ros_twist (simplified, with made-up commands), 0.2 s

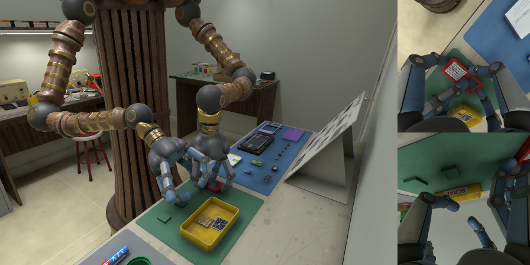R 772 -90 74, 75 29 -59, 27 68 68, 34, tips 0 -27 163, 142 8 161, 0 27 163, -146 0 157. L 674 9 18, 0 0 -100, -38 93 -1, 43, tips 0 31 178, 63 1 178, 0 -32 178, -63 0 178. Camera 1220 -337 484, -79 45 -41, 49 87 1

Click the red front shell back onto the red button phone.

right_twist: {linear: {x: 0.012, y: 0.004, z: -0.024}, angular: {x: -0.27, y: -0.31, z: -0.01}}
right_gripper: {position: 0.035}
right_thumb: {thumb_x: 0.000, thumb_y: 0.000, thumb_z: 0.000}
right_index: {index_x: 0.007, index_y: 0.015, index_z: -0.007}
right_middle: {middle_x: 0.000, middle_y: 0.000, middle_z: 0.000}
right_ring: {ring_x: 0.000, ring_y: 0.000, ring_z: 0.000}
left_twist: {linear: {x: -0.003, y: -0.001, z: -0.011}, angular: {x: 0.00, y: 0.00, z: 0.00}}
left_gripper: {position: 0.028}
left_thumb: {thumb_x: 0.000, thumb_y: 0.006, thumb_z: 0.001}
left_index: {index_x: 0.006, index_y: 0.000, index_z: 0.000}
left_middle: {middle_x: 0.000, middle_y: 0.000, middle_z: 0.005}
left_ring: {ring_x: 0.000, ring_y: 0.000, ring_z: 0.000}
